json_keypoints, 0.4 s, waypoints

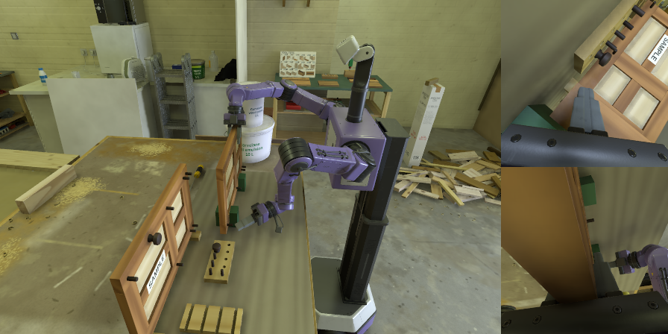R 554 13 284, 0 38 -93, -100 0 0, 28. L 493 330 69, 83 48 -28, 0 50 87, 0. Base. Camera 357 1207 866, 9 -86 -51, -99 -10 0
{"right": {"points": [553.5, -32.7, 394.8, 577.7, 12.8, 283.8, 529.3, 12.7, 283.8]}, "left": {"points": [393.3, 272.4, 102.4, 492.8, 335.4, 77.6, 492.8, 325.5, 60.3]}, "base": [0.0, 0.0, 0.000]}

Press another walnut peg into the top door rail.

{"right": {"points": [556.7, -32.6, 381.2, 575.4, 14.0, 270.5, 537.2, 14.0, 270.7]}, "left": {"points": [402.6, 270.6, 100.6, 501.6, 334.4, 75.8, 501.7, 324.5, 58.4]}, "base": [-0.1, 0.0, 0.000]}
